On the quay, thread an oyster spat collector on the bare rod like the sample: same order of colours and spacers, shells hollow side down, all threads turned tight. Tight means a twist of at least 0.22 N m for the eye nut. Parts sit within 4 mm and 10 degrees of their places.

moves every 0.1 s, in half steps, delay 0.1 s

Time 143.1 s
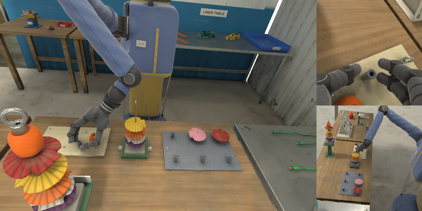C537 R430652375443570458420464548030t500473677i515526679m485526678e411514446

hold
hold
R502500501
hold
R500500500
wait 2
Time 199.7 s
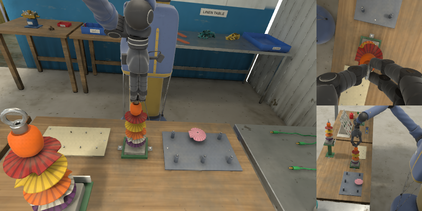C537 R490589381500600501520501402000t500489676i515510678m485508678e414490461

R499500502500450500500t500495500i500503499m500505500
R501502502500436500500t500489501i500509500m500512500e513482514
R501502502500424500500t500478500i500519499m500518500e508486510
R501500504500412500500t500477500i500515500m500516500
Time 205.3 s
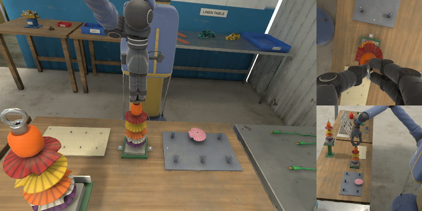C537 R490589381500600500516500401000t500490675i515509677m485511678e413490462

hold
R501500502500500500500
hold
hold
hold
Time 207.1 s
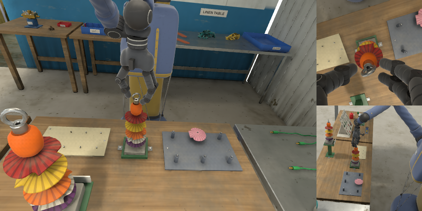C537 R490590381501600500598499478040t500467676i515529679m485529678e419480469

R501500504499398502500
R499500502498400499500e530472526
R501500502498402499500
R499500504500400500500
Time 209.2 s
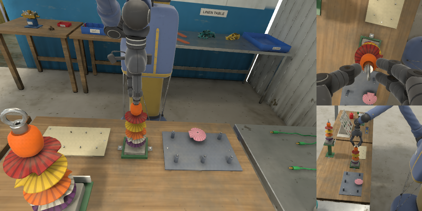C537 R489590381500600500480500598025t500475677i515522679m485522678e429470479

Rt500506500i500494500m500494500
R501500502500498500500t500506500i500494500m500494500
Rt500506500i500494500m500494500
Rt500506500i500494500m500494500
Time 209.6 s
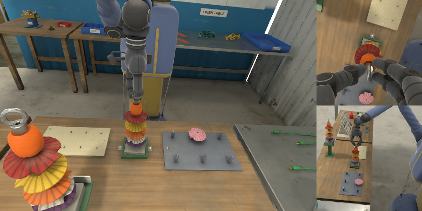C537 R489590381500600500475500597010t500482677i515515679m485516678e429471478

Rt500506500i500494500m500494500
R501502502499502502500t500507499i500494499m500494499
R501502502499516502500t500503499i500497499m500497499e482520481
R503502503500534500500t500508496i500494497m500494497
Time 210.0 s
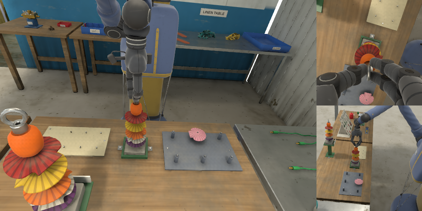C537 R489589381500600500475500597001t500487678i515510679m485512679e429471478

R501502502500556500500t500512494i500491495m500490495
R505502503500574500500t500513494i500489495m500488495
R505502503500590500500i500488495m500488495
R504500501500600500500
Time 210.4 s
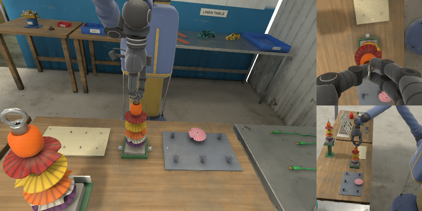C537 R489589382500600500514500599000t500490676i515510678m485510678e423476473

R506502502500604500500m500490496
R506502502500606500500e485532471
R504502501502606501500
R504502499500606500500
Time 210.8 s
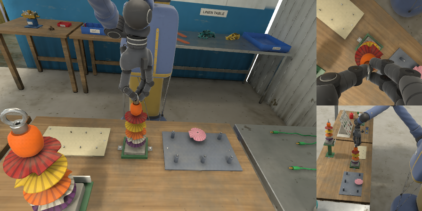C537 R489589382500600500579500562000t500490676i515510678m485510678e417483467

R504502499500604500500e486532474
R504502501500600500500
R504502501500602500500
R502502499500600500500e491528479
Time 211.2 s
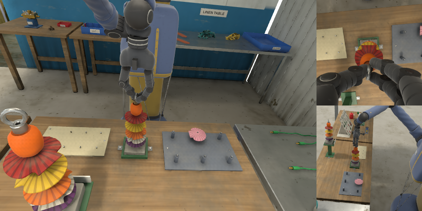C537 R490589381500600500598500480000t500490676i515510678m485510678e413489462

R502502499500600500500
R502502501500600500500
R500502500500598500500e495518488
R500502500500592500500e510484509
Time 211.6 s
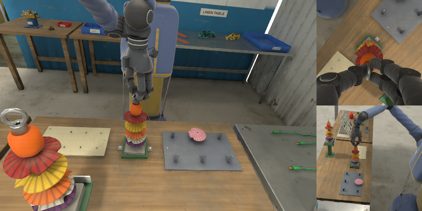C537 R490590381500600501558500419000t500490676i515510678m485509678e411496458

R502502501499578502500e521464524
R502502501498546501500i500487494
R502502501498516499500e502492507
hold
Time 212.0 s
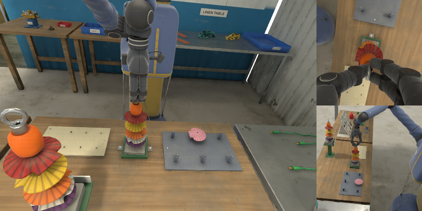C537 R490590381500600500516501401000t500490676i515509678m485509678e413492460

hold
Rt500508497i500491496m500493497
R499502502499494502500t500502499i500497499m500498499
R499502502499484502500t500499500i500501500m500501500
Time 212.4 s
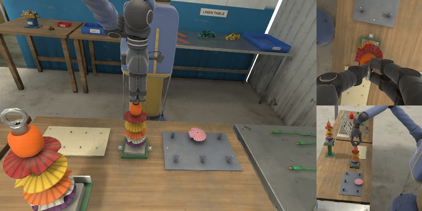C537 R490590381500600501515501401000t500490676i515509678m485509678e413491461

R501502502498474499500t500498500i500502500m500503500
R501502502498462499500t500497500i500503500m500504500
R499502502500450500500t500495500i500505499m500506500
R503502503500434500500t500485500i500514499m500513500e515480514
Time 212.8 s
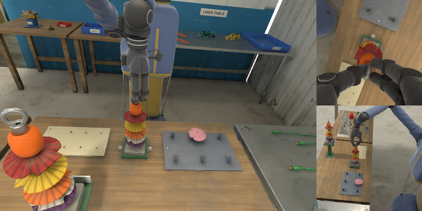C537 R490590381500600500536500407003t500487676i515513679m485512678e414490462

R503502505500422500500t500477500i500518499m500517500
R501500504500410500500t500476500i500514500
R501500504500402500500t500490500e519472521
R503500505500400500500t500501500
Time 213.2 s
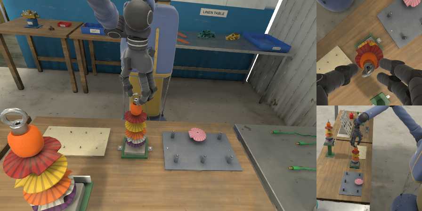C537 R490590381500600501583500444042t500464676i515529678m485528678e417486465

R502498507498400499500t500506501e522468526
R501500504500400500500
R499498504500400500500
R499500502501402498500e525472525
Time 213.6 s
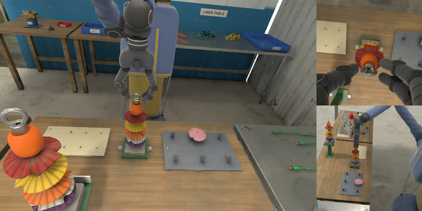C537 R490590382500600501599500516039t500469677i515530678m485530678e422479470

R499500504500402500500
R501498504498400499500
R501500504500400500500
R499500502500402500500
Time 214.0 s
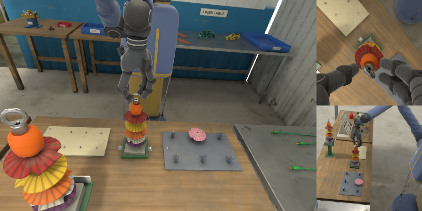C537 R489590382500600500562500579038t500469677i515530678m485530678e427473476

R499500502500404500500
R499500502501414498500e506494508
R499500502501426498500e495502497
R500500500500452500500
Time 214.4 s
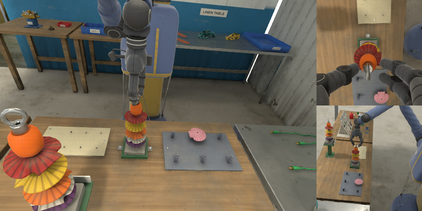C537 R489590382500600501499499600038t500469677i515530678m485530678e432469480

hold
R503500503
R501502502498500499500
hold
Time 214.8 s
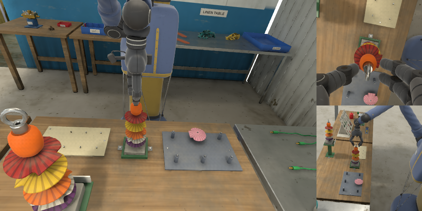C537 R488590382500600500484499599038t500469677i515530678m485530678e432469480

hold
hold
R501500502
Rt500505500i500496500m500496500e496508493
R501500502500502500500
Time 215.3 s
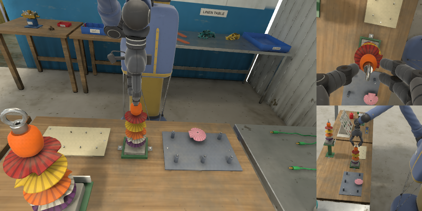C537 R488590382500600500484500599038t500469677i515530678m485530678e432469480

R504500501500506500500t500505500i500496500m500496500e489512487
R504498501500508500500t500505500i500496500m500496500e488514484
R503500503500510500500t500505500i500496500m500496500e488514484
R501500502500512500500t500505500i500496500m500496500e488514484
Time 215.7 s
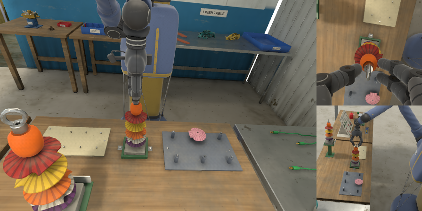C537 R489590381500600500488500599027t500476677i515525678m485525678e429471478

R502500501500510500500t500505500i500496500m500496500
Rt500505500i500496500m500496500
R503500503t500505500i500496500m500496500
Rt500505500i500496500m500496500
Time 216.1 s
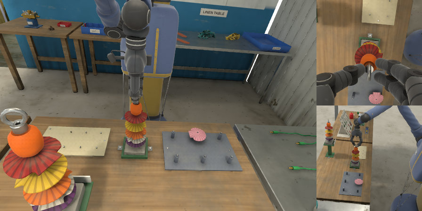C537 R489590381500600500494500600016t500482677i515520678m485520678e427473476

Rt500505500i500496500m500496500
Rt500505500i500496500m500496500
R501500502500508500500t500505500i500496500m500496500
R503500503500522500500t500505500i500496500m500496500
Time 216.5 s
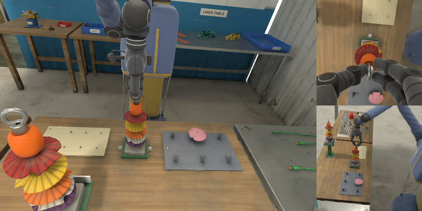C537 R489590381500600500495500600006t500487677i515516678m485516678e427472477

R503500503499542502500t500501499i500496500m500496500
R505502505499564502500t500500499i500495500m500501500
R503502505500580500500
R503502503500592500500i500495500
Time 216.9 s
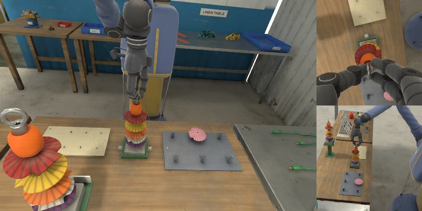C537 R489590382500600500531500595004t500487677i515511678m485515678e424475474

R504502501500600500500t500503499i500499500m500496499
R506500502500602500500t500508497i500496498m500492497e483532471
R504500501502604501500t500513495i500493496m500488496
R506502502502602501500t500513494i500491495m500487495e487532472
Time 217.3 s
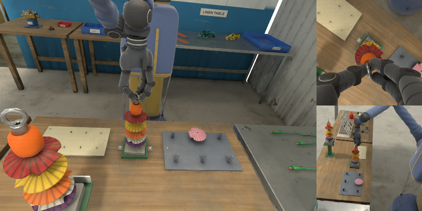C537 R489590381500600500587500549001t500489676i515508678m485515678e418481468

R504502501500602500500i500491496m500489496
R504500501499604502500e488530476
R504500501500604500500
R504500499500602500500i500491496e489530479
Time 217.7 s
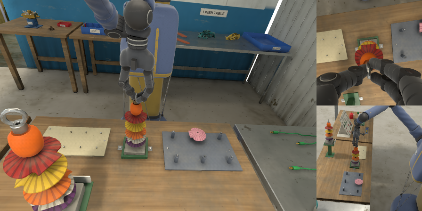C537 R489590381500600500599500484000t500490675i515508677m485513677e414488463

R502502499500602500500
R504500501500602500500e493528480
R502500499500598500500e500510492
R502502501500588500500e515478512
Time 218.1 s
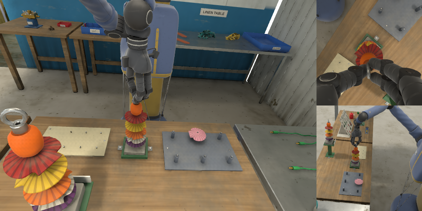C537 R489590381500600500552500415000t500490675i515508677m485512677e411494459

R504502501499564502500e521466522
R503502503499532502500
hold
R500500500t500509496m500492497
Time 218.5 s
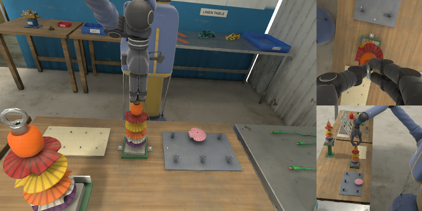C537 R490590381499600501516501401000t500490675i515508677m485512677e414490461

Rt500511496i500491496m500491497
hold
Rt500510496i500492496m500492497
Rt500505498i500495498m500496498
R502502501498498499500t500500499i500499500m500499500
R504502501498492499500t500498500i500501500m500501500
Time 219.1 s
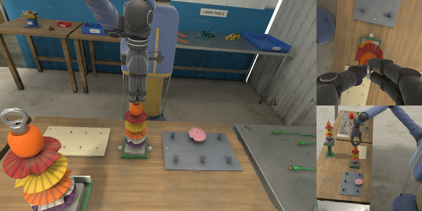C537 R489590381500600501516501401000t500490676i515508677m485512678e414490461

R503502503500484500500t500497500i500503500m500503500
R503502503500472500500t500497500i500504500m500504500e509490506
R501502502500458500500t500492500i500509500m500508500
R503500503500444500500t500481500i500517500m500515500
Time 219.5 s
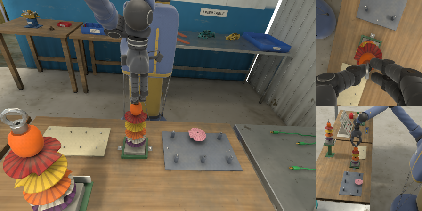C537 R490590381500600500532500405004t500487676i515511677m485515678e414489462

R503500503500432500500t500478500i500517500e515482514
R503500505500418500500t500485501i500513501
R500500506500408500500t500496501e519472522
R499500504500402500500t500502501
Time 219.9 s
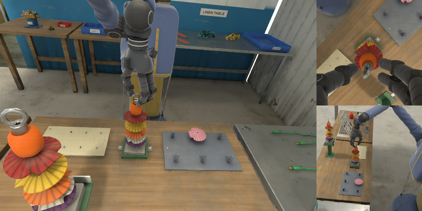C537 R490590381500600501577501436040t500466676i515528678m485528678e417485465

R501498504500402500500e523472524
R501500502500400500500
R501500504500400500500e526472527
R499500504500400500500
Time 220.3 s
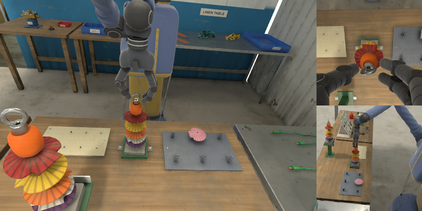C537 R490590381500600501600500505038t500469677i515529678m485529678e422478471

R501500504500400500500e528472526
R499498502501400498500
R499500502501402498500e530476526
R499500502498402499500e527480524
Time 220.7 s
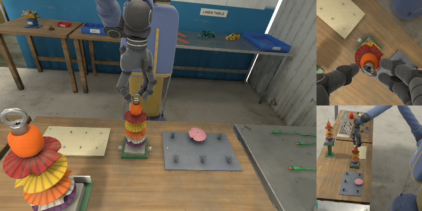C537 R489590381500600501570499572038t500469677i515529678m485529678e428472476

R501500502498404499500e512492509
R500498500500408500500e502500501
R500500500500416500500e499502498
R501500502500434500500e499502498
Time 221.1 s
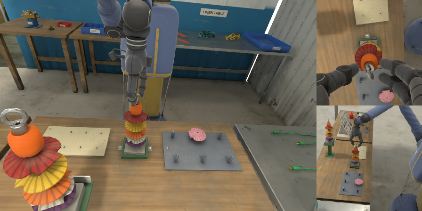C537 R489590381500600501507499600038t500469677i515529678m485529678e432470479

R501500502500466500500
R501500502500490500500
hold
hold
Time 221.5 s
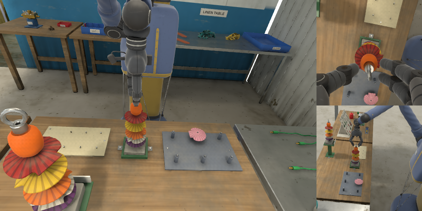C537 R489590381500600501484499599038t500469677i515529678m485529678e432470479

Rt500505500i500495500m500496500
Re488510489
R503502503500492500500t500505500i500495500m500496500e483514485
R501502502500480500500t500505500i500495500m500496500e485512486
R503500503498474499500t500505500i500495500m500496500e487510488
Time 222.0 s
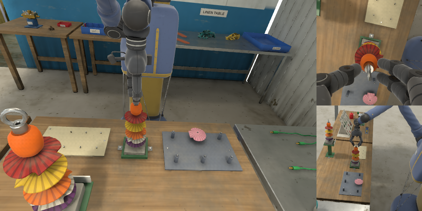C537 R489590381500600501480500598029t500474677i515525678m485525678e430471478

R501500502498474499500t500505500i500495500m500496500e487512488
R501502502500484500500t500505500i500495500m500496500
Rt500505500i500495500m500496500
Rt500505500i500495500m500496500
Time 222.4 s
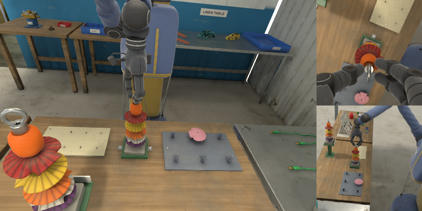C537 R489590381500600500466500594018t500480677i515519678m485521678e427473476

Rt500505500i500495500m500496500
Rt500505500i500495500m500496500
R501500502500502500500t500500499i500495500m500496501
R501500504500516500500t500499500i500495500m500496501
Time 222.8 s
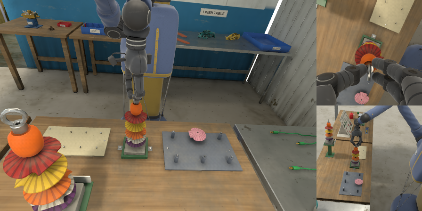C537 R489590381500600500466500594008t500485677i515513678m485516678e427473476

R503500505499534502500i500494500m500495500
R503500503499556502500m500494499
R505500503500572500500m500494500
R503502503500586500500t500505498i500497498m500495498
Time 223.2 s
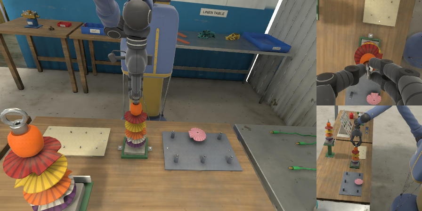C537 R489590381500600500497500600005t500483677i515508678m485513679e425474475

R503502503500596500500t500511496i500494497m500492496
R504502501500598500500t500515494i500491495m500489494e480530472
R504500501500600500500t500512495m500489495
R506500502500600500500i500490495m500488495
